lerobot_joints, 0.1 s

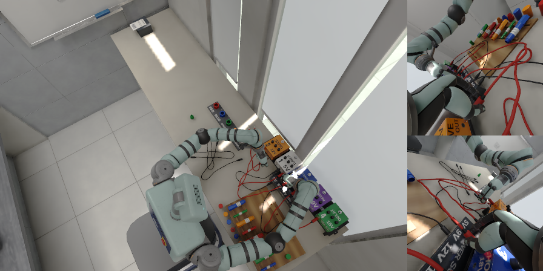R joints 87 38 -40 55 132 -107 -25, 643 -114 98, -2 0 -100, -2 100 1, 7, tips 16 31 104, 19 50 105, 3 50 104. L joints 82 38 -40 77 118 -95 -18, 608 46 98, 13 -1 -99, 5 100 0, 8, tips 12 -28 104, 18 -48 105, 3 -48 105. Torso joints 141. Base. Camera 186 -268 1509, 15 40 -90, 86 -50 -8
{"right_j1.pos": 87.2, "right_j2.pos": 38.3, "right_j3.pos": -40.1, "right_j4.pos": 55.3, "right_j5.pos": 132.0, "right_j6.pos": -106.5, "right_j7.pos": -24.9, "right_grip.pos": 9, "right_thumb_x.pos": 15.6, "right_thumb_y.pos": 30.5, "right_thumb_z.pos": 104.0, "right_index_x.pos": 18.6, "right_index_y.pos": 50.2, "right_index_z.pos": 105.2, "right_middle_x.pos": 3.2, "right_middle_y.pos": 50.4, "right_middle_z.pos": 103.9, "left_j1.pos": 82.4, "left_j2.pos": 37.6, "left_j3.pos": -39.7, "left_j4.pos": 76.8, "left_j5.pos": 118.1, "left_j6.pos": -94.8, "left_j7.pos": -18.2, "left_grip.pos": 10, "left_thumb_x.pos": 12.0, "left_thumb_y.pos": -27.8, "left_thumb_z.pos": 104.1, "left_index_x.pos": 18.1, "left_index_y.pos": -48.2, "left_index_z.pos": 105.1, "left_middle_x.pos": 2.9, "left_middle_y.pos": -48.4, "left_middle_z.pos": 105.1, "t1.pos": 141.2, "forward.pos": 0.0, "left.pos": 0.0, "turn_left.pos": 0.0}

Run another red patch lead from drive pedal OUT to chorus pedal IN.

{"right_j1.pos": 87.0, "right_j2.pos": 38.6, "right_j3.pos": -40.0, "right_j4.pos": 56.0, "right_j5.pos": 132.2, "right_j6.pos": -106.5, "right_j7.pos": -24.5, "right_grip.pos": 0, "right_thumb_x.pos": 15.6, "right_thumb_y.pos": 49.0, "right_thumb_z.pos": 95.5, "right_index_x.pos": 17.2, "right_index_y.pos": 35.7, "right_index_z.pos": 99.2, "right_middle_x.pos": 3.7, "right_middle_y.pos": 44.9, "right_middle_z.pos": 101.4, "left_j1.pos": 82.4, "left_j2.pos": 37.7, "left_j3.pos": -39.7, "left_j4.pos": 77.0, "left_j5.pos": 118.1, "left_j6.pos": -94.8, "left_j7.pos": -18.0, "left_grip.pos": 0, "left_thumb_x.pos": 13.0, "left_thumb_y.pos": -44.4, "left_thumb_z.pos": 98.2, "left_index_x.pos": 16.7, "left_index_y.pos": -38.7, "left_index_z.pos": 101.4, "left_middle_x.pos": 3.7, "left_middle_y.pos": -41.1, "left_middle_z.pos": 101.8, "t1.pos": 141.2, "forward.pos": 0.1, "left.pos": -0.1, "turn_left.pos": 0.0}
